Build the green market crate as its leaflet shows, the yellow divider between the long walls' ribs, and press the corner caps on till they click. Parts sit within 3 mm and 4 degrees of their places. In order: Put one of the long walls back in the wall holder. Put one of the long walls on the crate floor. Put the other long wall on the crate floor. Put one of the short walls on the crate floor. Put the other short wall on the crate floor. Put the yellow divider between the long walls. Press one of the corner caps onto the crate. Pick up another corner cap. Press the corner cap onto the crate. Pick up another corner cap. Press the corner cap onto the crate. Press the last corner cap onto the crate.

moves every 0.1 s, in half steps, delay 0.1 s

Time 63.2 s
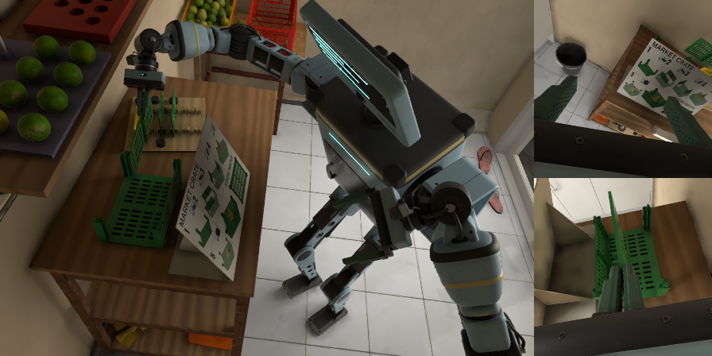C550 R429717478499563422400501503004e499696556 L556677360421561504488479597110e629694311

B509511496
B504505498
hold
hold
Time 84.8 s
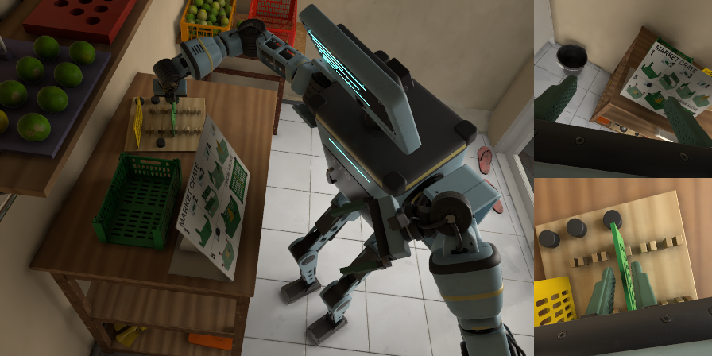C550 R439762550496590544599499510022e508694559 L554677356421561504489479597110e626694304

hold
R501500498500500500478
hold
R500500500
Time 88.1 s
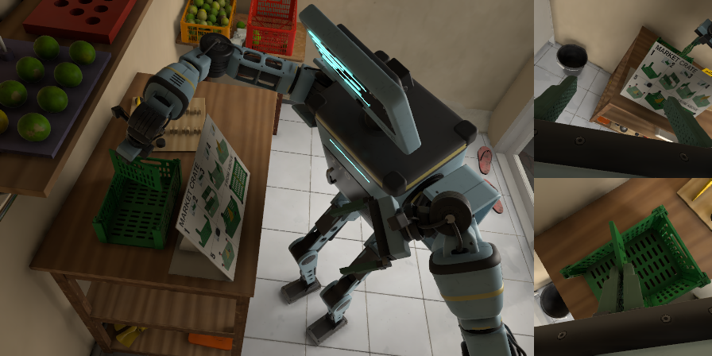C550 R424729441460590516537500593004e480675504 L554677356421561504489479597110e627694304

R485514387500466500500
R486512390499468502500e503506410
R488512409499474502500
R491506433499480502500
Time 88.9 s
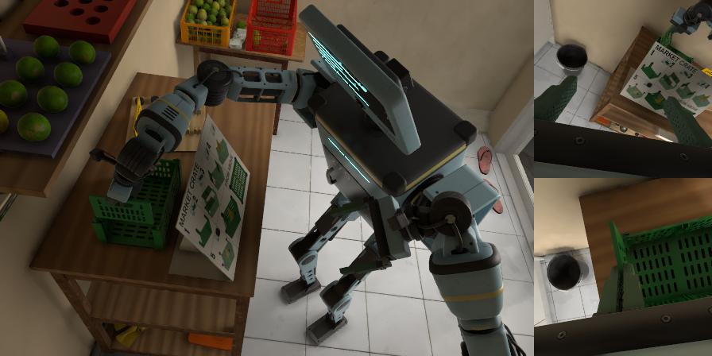C550 R421733411457590503508500600004e481679477 L554677356421561504489479597110e626694304

hold
R502514501500498500500
R502528501
R500532500
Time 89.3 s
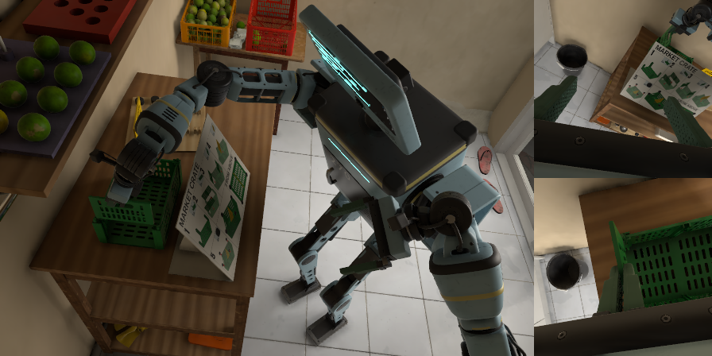C550 R421736411457590503507500600004e481680477 L554677356421561504489479597110e627694304

R500526500
R500520500
R500518500
R500512500
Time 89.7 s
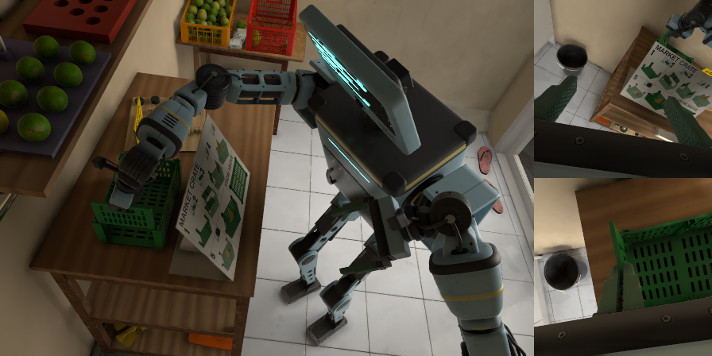C550 R421741411457590503507500600004e481683477 L554677356421561504489479597110e627694304

hold
hold
R500522500
R500546500
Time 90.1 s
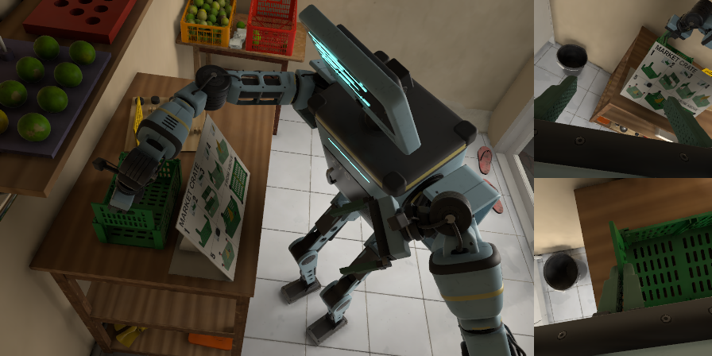C550 R421742411457590503507500600004e480683477 L554677356421561504489479597110e627694304

R500568500
R500576500
R500574500
R500560500
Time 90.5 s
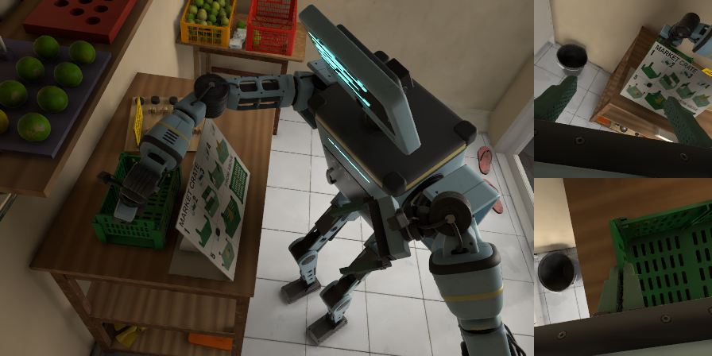C550 R421758411457590503507500600004e480692476 L554677356421561504489479597110e626694304

R500542500
R500526500
R500510500
R500504500
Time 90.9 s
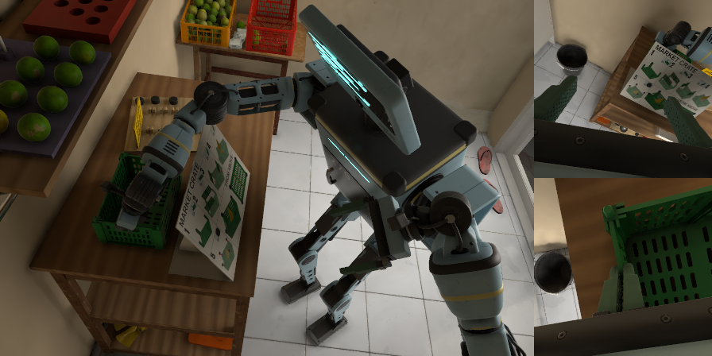C550 R421764411457590503507500600004e480695475 L554677356421561504489479597110e626694304

hold
hold
R500504500500498500518
hold
hold
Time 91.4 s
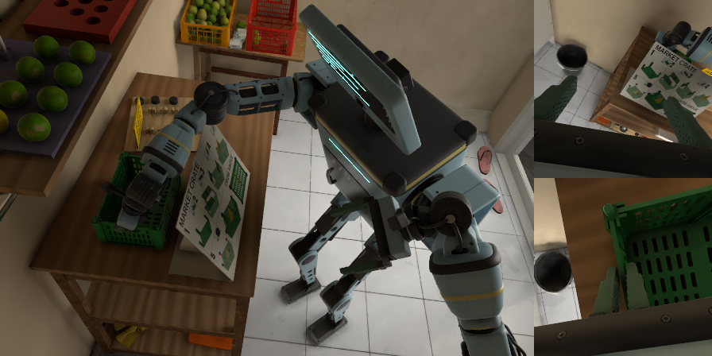C550 R421765411458591502506500600018e480695475 L554677356421561504489479597110e627694304

hold
hold
hold
R504472500
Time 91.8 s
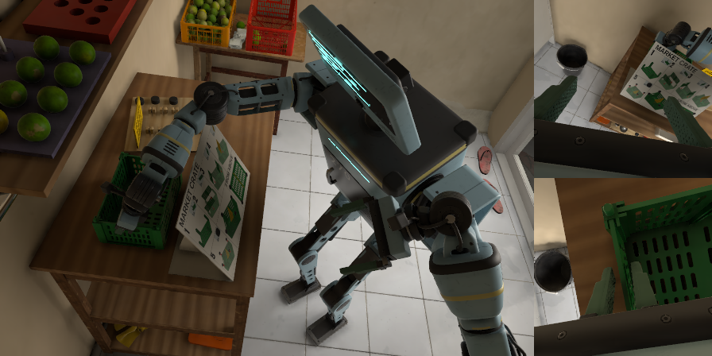C550 R421765411457590502506500600022e480695475 L554677356421561504489479597110e627694304

R507446504500502500500
R509426522500508500500
R507430548500518500522
R498452580499528502500e495460563
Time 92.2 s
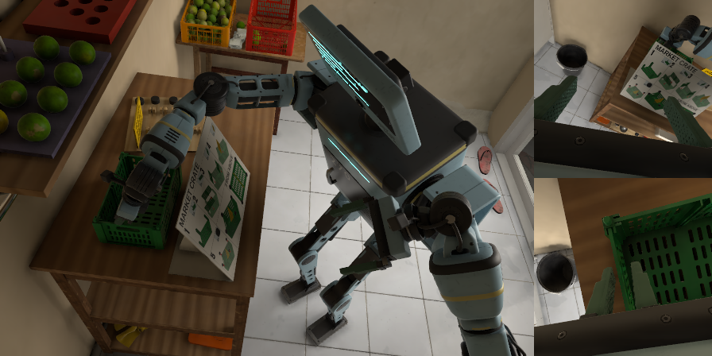C550 R423753414457590504511500599023e480690479 L554677356421561504489479597110e627694304

R492482601499534502500
R489498611498536499500
R488500613498536499500
R488498613500538500500
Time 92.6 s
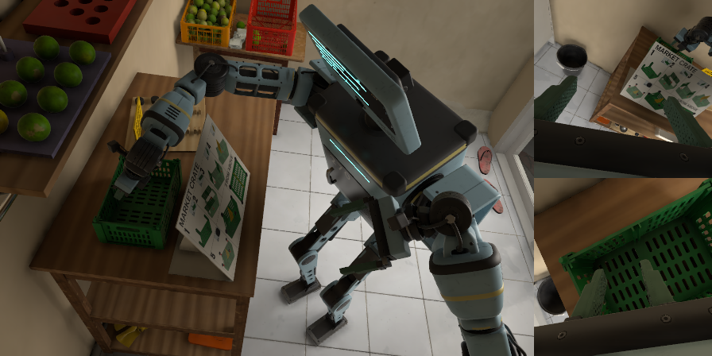C550 R420749438459590515538502593044e478684497 L554677356421561504489479597110e627694304

R489498611500538500500
R490498609500536500500
R489498611499536502500
R489498611499538502500e513496558
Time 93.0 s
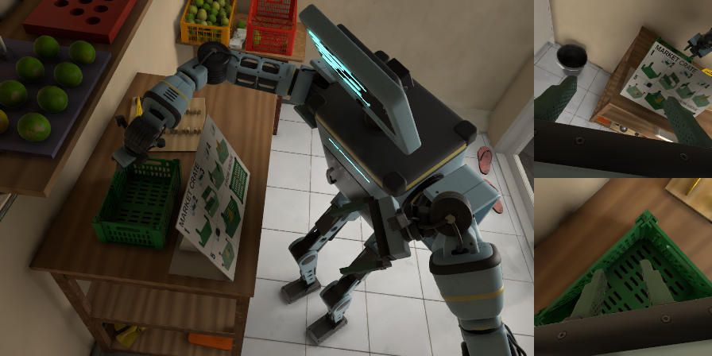C550 R418748459463590524559502581044e479685508 L554677356421561504489479597110e627694304

R491498612500538500500
R491498610500538500500
R489498611500536500500
R489498611499536502500
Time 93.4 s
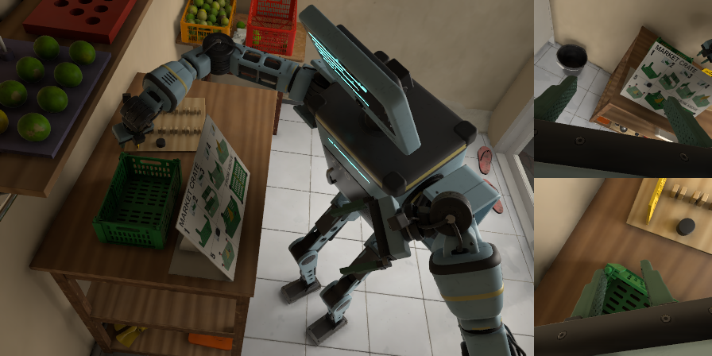C550 R415748483471590533579503561044e482685520 L554677356421561504489479597110e626694304

R491498610499538502500
R491498610499538502500
R490496609499536502500e512500529
R490498609500536500500e513498522
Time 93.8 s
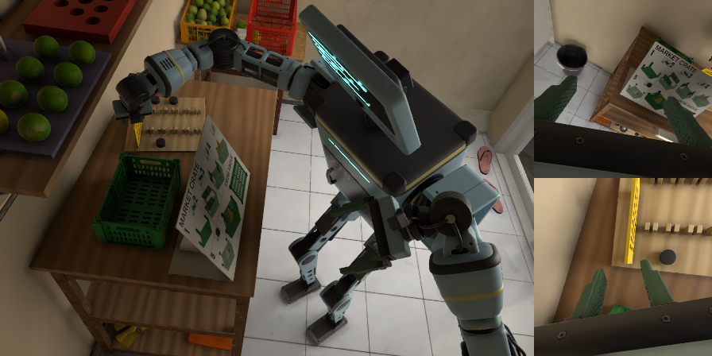C550 R412747510481590540594504534044e486686531 L554677356421561504489479597110e626694304

R492496604500536500500
R494498587500530500500
R494498560499520502500
R497498532499510502500
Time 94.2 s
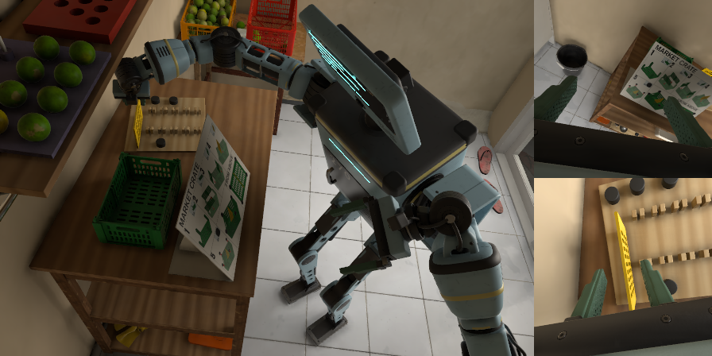C550 R411747527490590542599504514044e487687533 L554677356421561504489479597110e627694304

R499500511502504501500
hold
hold
R497522510500500496478
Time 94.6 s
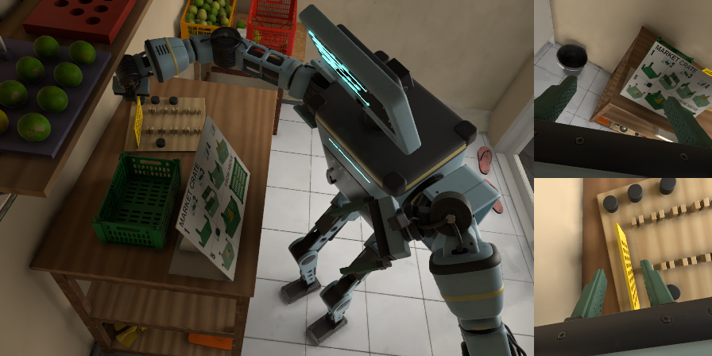C550 R410747530491590543599505511044e487687533 L554677356421561504489479597110e627694304

R494544521501500494500
R493558523502500492500
R493558519501500494500
R497550510
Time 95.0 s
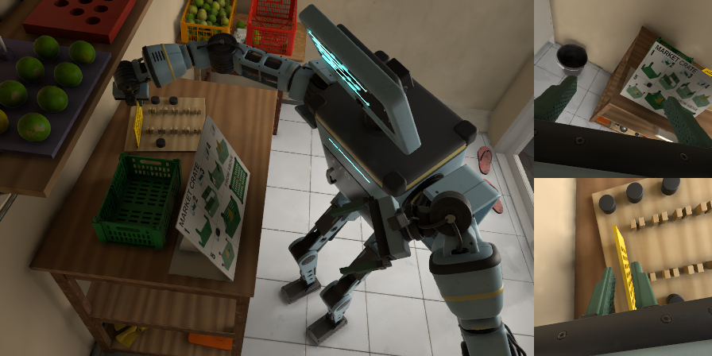C550 R409756534496590544599500510022e486691530 L554677356421561504489479597110e627694304

R498538504
R500522500
R500508500
hold
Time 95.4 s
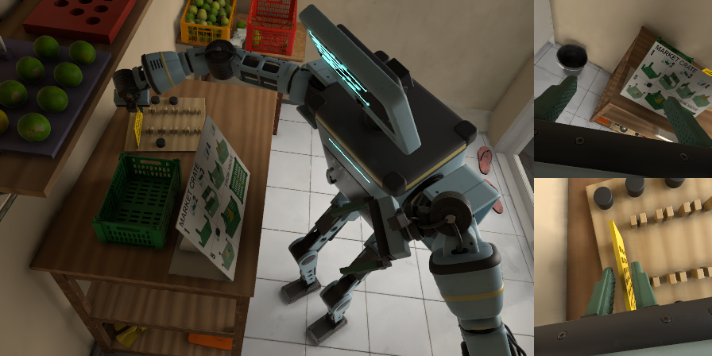C550 R409763535496590544599499510022e484695527 L554677356421561504489479597110e627694304

R500500500500500500478
hold
hold
hold
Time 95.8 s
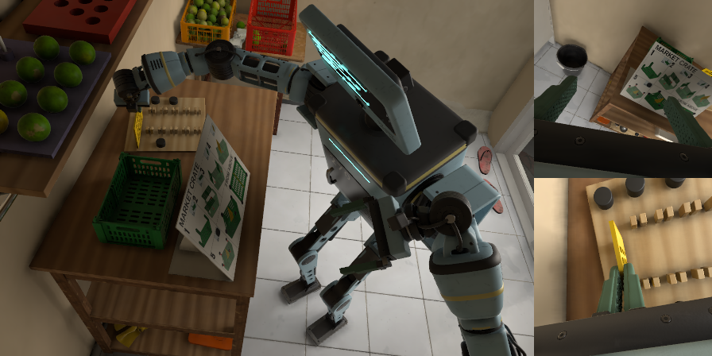C550 R409763535496590544599499510004e484695527 L554677356421561504489479597110e627694304

hold
hold
R500472500
R500444500
R500416500
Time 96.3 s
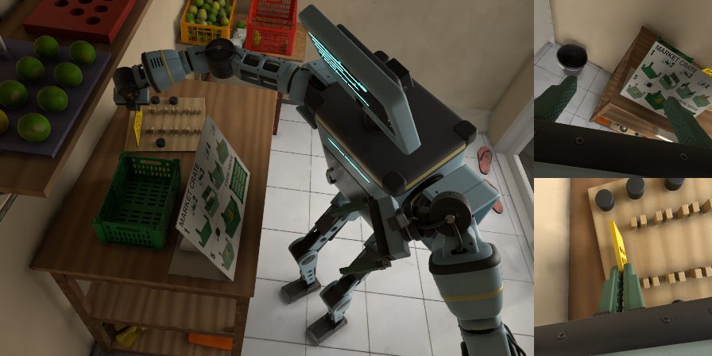C550 R409759535496590544599500510004e485694528 L554677356421561504489479597110e627694304

R502400501
R500390500
R503394495
R514412473501498498500e509460505
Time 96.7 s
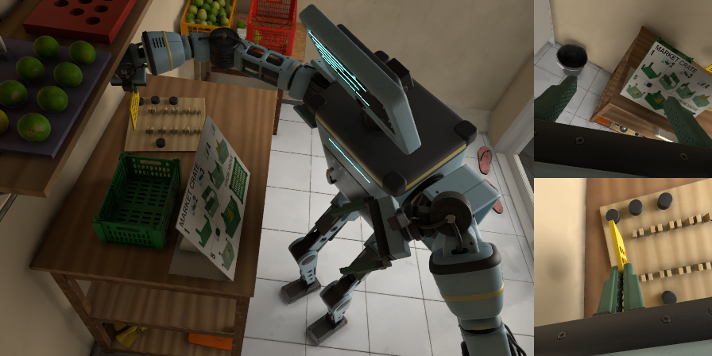C550 R409738535496590543599500511004e486686530 L554677356421561504489479597110e627694304

R526432448501494498500e510464512
R540460426500490500500e512478517
R547482412500488500500
R551496405499488497500
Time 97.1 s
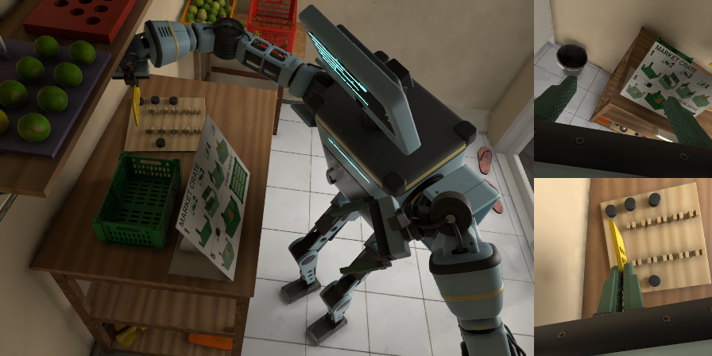C550 R415725522493590544599500516004e488679532 L554677356421561504489479597110e626694304

R550498402498486499500
R546498400498484499500
R542498400498480499500
R534502398499474497500e489490472
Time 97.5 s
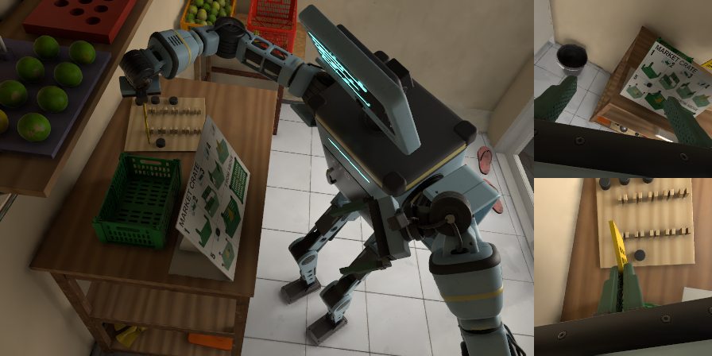C550 R427724499487590542595500530004e488678531 L554677356421561504489479597110e627694304

R525506401498468499500e486488466
R513508412500464500500e488488467
R503508428500462500500
R493508438498462499500
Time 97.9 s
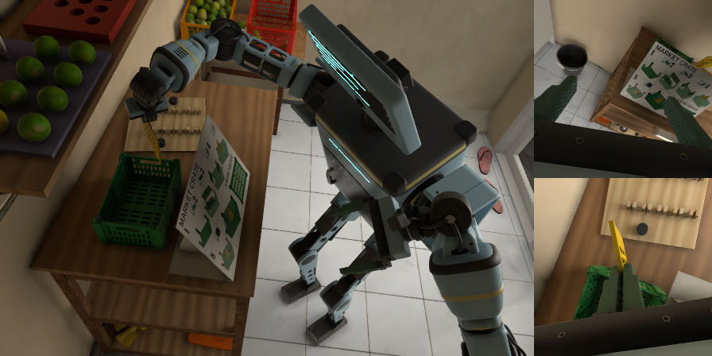C550 R431725482479590539587499550004e486676526 L554677356421561504489479597110e627694304

R489512447498464499500
R485510450500464500500
R485510450500462500500
R486510448500462500500
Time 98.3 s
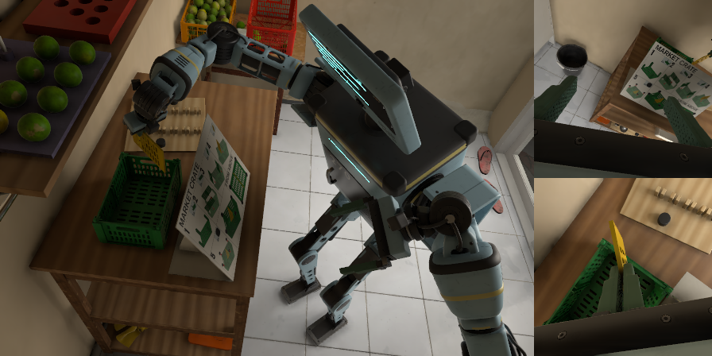C550 R428728470469590531570499572004e484676521 L554677356421561504489479597110e627694304

R487510451499462502500
R487510451499462502500
R488510449498462499500
R488510449498464499500
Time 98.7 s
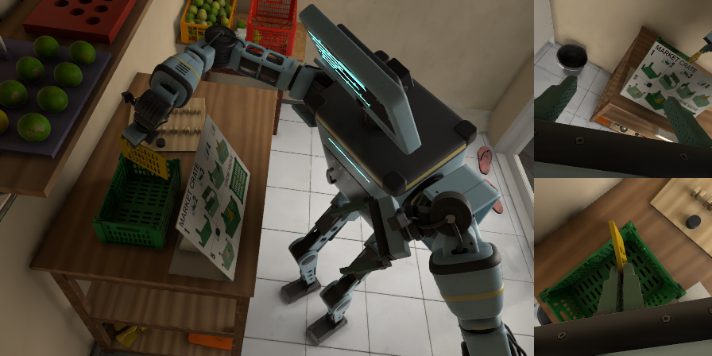C550 R426730459462590521546499589004e483677517 L554677356421561504489479597110e627694304

R488510449500462500500
R488510449500462500500
R489510452500464500500e495500479
R491508460499470502500e496498485
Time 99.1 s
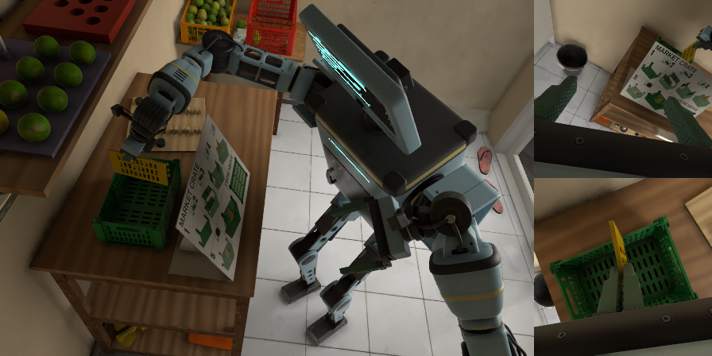C550 R423732448458590509520500598004e481678513 L554677356421561504489479597110e627694304

R493504470499478502500
R496502485
hold
R500500500
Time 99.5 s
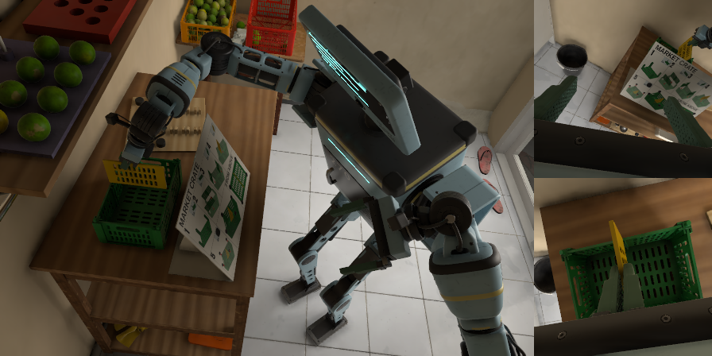C550 R422733443457590503507500600004e481678510 L554677356421561504489479597110e626694304

hold
R500502500
R500512500
R500524500498498499500
R500526500
R500522500
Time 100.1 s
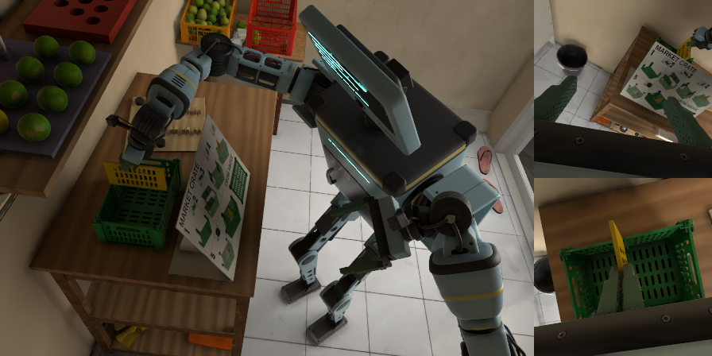C550 R422736443457590502507501600004e481680511 L554677356421561504489479597110e626694304

R500518500
R500516500
R500510500
hold
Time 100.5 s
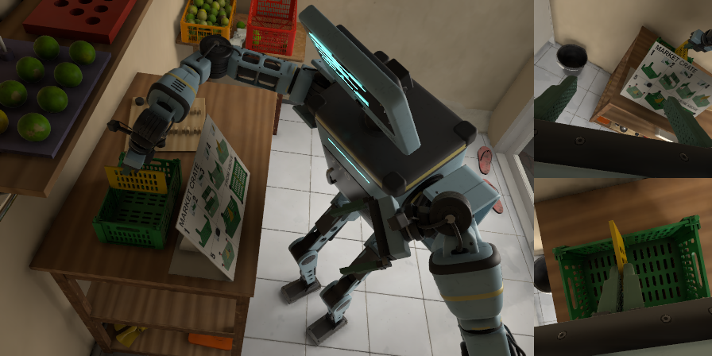C550 R422740443457590502507501600004e480681511 L554677356421561504489479597110e626694304

hold
R500500500
R500504500
R500522500
R500544500
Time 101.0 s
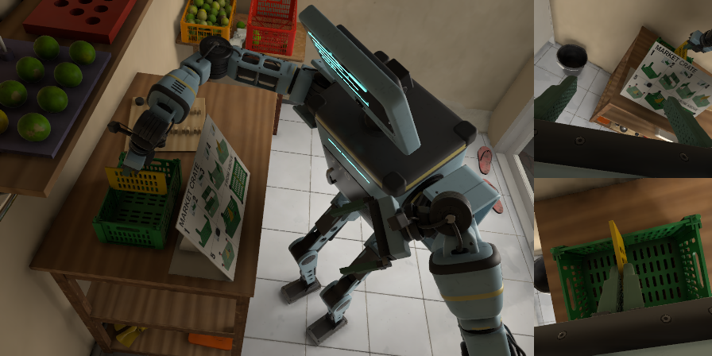C550 R422742443457590502507501600004e480682511 L554677356421561504489479597110e626694304

R500566500
R500578500
R502574501e495528488
R502560501e496520489
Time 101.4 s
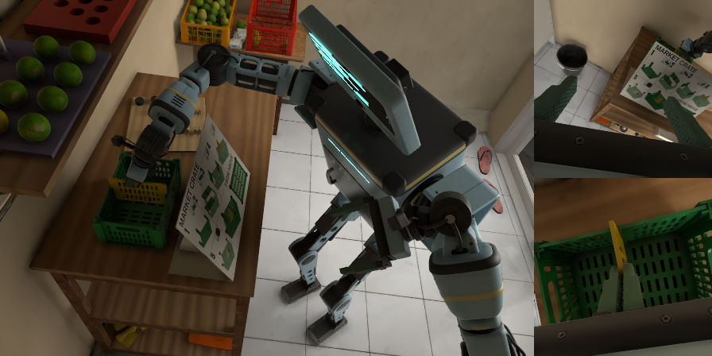C550 R422756443457590502507501600004e479688510 L554677356421561504489479597110e626694304

R500540500
R500526500
R500512500
hold
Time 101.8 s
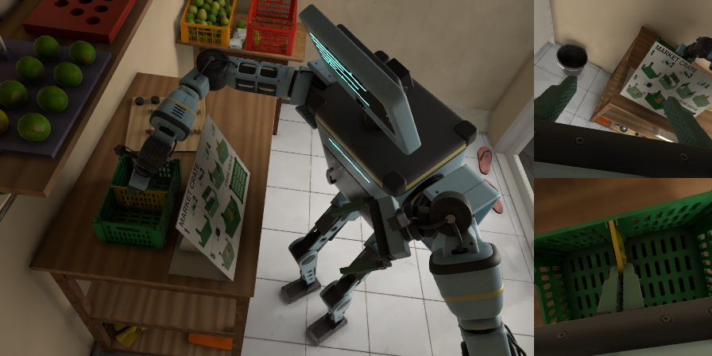C550 R422764443457590502507501600004e479691508 L554677356421561504489479597110e627694304

hold
R501506503501500498518
hold
R500504500
hold
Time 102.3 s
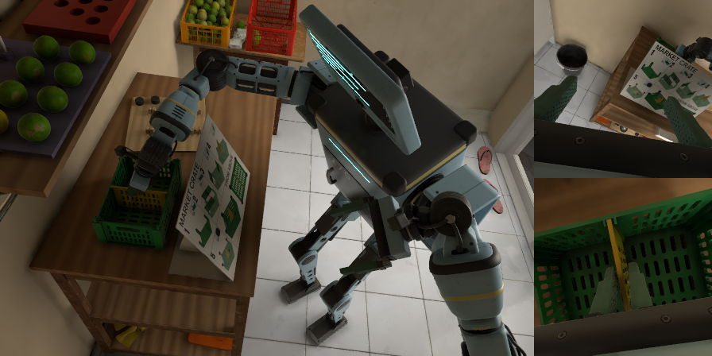C550 R422765443457590502507501600022e479691508 L554677356421561504489479597110e627694304

R500498500
hold
hold
R503484499
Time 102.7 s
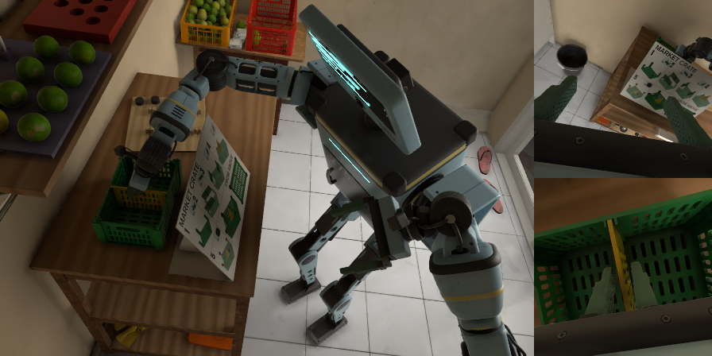C550 R422764443457590502507501600022e479691508 L554677356421561504489479597110e627694304

R507464499
R509446500
R511438501
R510446498
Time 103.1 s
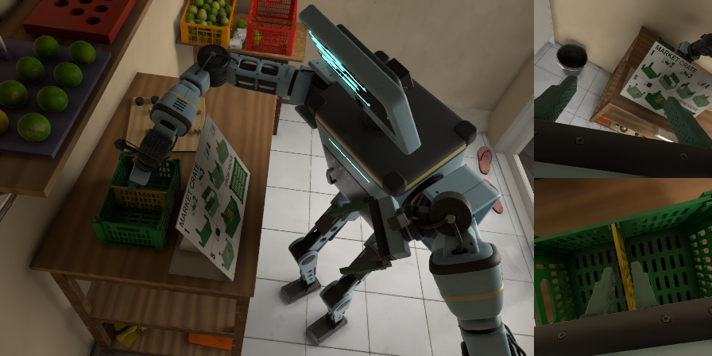C550 R424756443457590502507501600022e479689510 L554677356421561504489479597110e627694304

R508462497
R503482499
R500494500
hold
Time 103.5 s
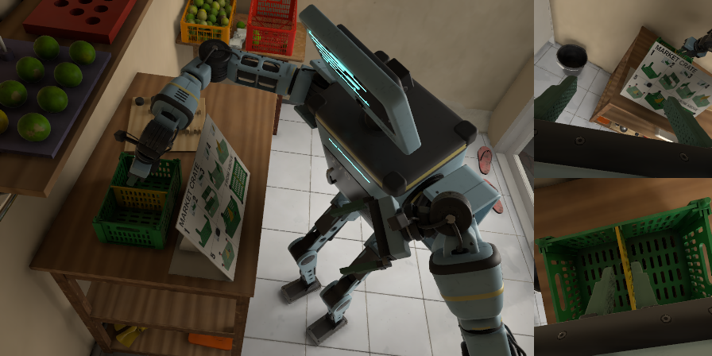C550 R425749443457590502507501600022e480685511 L554677356421561504489479597110e627694304

hold
B499499500
B497495499
B495491498
B492486496
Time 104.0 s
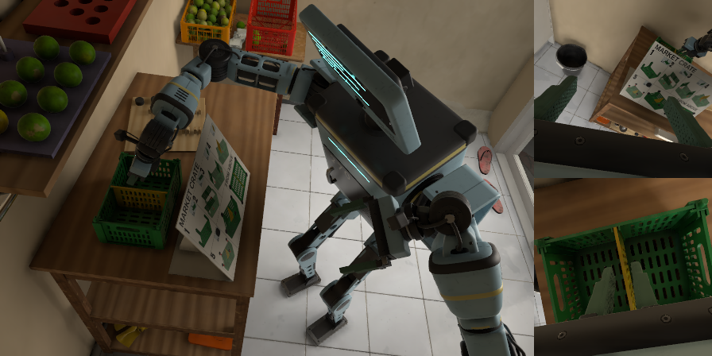C550 R425749444457590503507500600022e480685512 L554677357421561504489479597110e626694305

B489481495
B487477494
B485473494
B483470493
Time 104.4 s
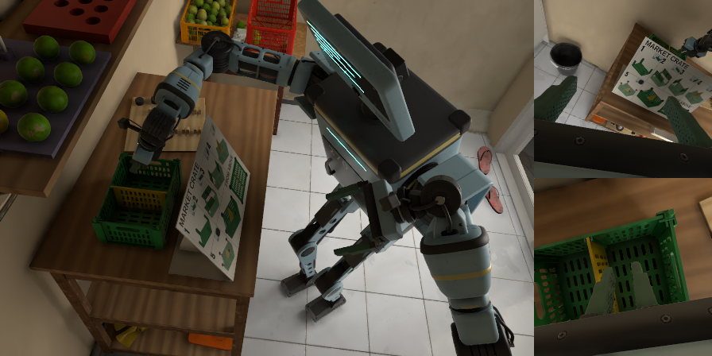C550 R424749460457590503509501600022e481685527 L552677370421561506491479597110e623694317

B481467492
B480465491
B479464491
B479463491
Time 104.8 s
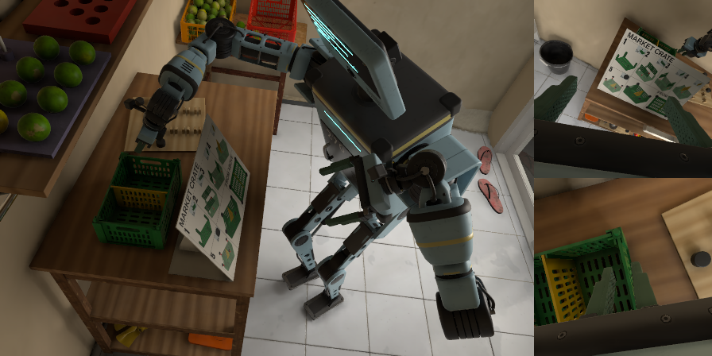C550 R424749482457590504511501599022e482685547 L550677389421561508493479598110e620694334

B479463491
B479463490
B479464490
B480466491
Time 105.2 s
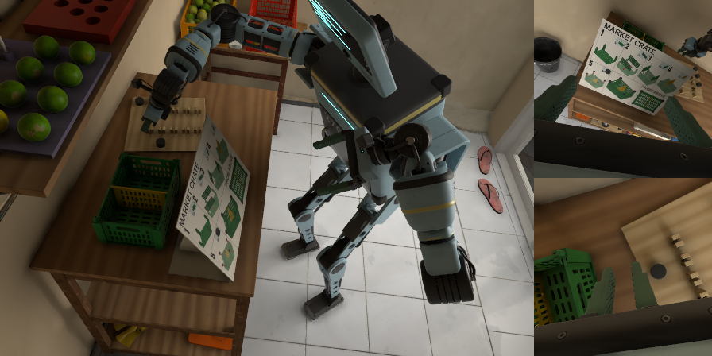C550 R425749502458590505514501599022e484685563 L547677406422561510496479598110e617694347

B482468493
B484471493
B485475494
B487479494
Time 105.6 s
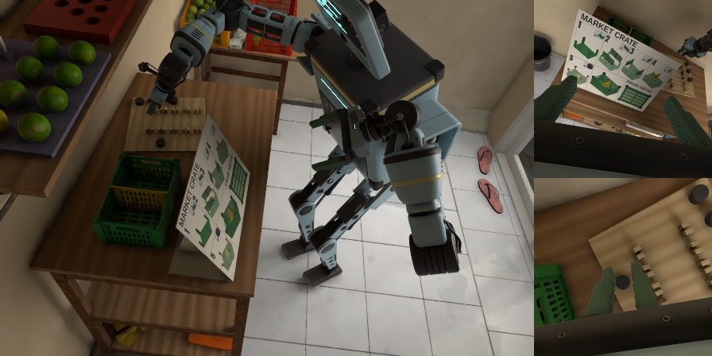C550 R425749522458590506516501599022e486685582 L546677423422561511498479598110e614694363

B490483496
B493487497
B496492498
hold
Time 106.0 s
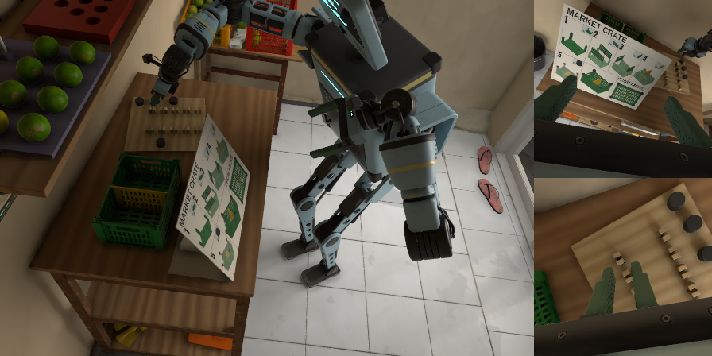C550 R426749532458590507517501599022e488685594 L546677433422561512499479598110e612694373

hold
hold
R489502511499492504521
R477506526497482507500
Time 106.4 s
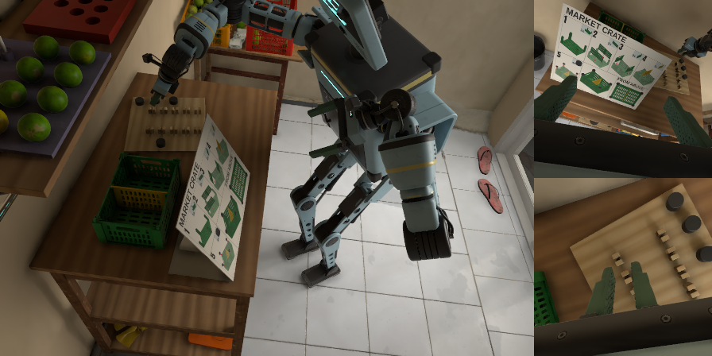C550 R425749533457590506515501599027e488685595 L546677432422561513499479598110e612694373

R469510537496474511500
R465510542495470513500
R466512545494468515500
R469512544494466515500
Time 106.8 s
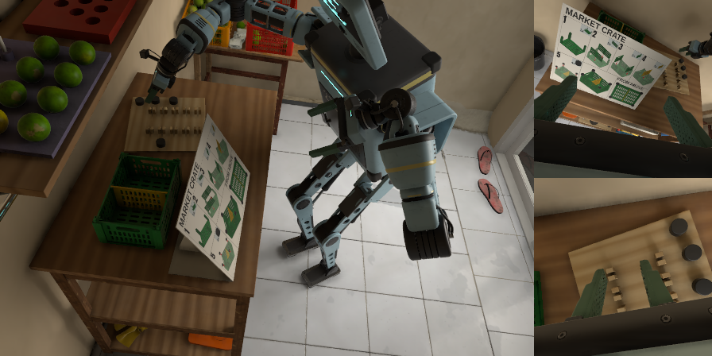C550 R419751540450586494497505600043e491688603 L546677432422561513499479598110e612694373

R475516544492466514500
R479516545492466514500
R484520543494468515500
R488520543494468517500
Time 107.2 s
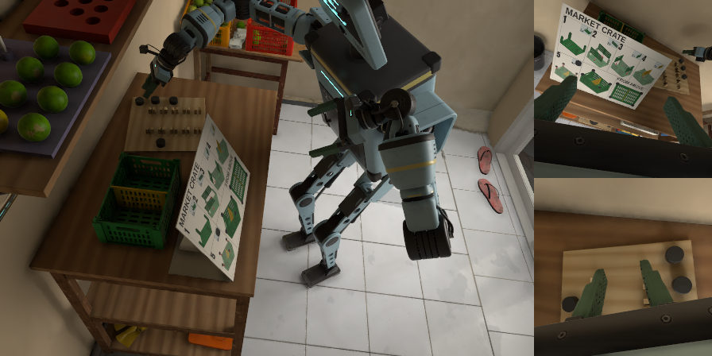C550 R414754550444580477471508595043e497692614 L546677432422561513499479598110e612694373

R494522543494466515500
R496522544494466515500
R500522539494468515500
R506522536495470513500
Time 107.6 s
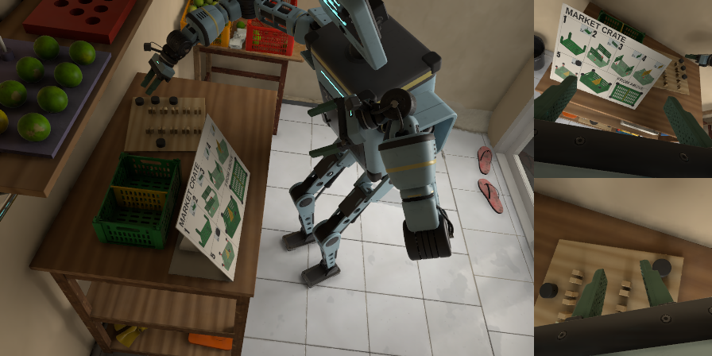C550 R412759559444572459448508585043e503695622 L546677432422561513499479598110e612694373

R509522533496472511500
R511522534496474511500
R513524533495472513500e525536520
R519526535495470513500e525542518
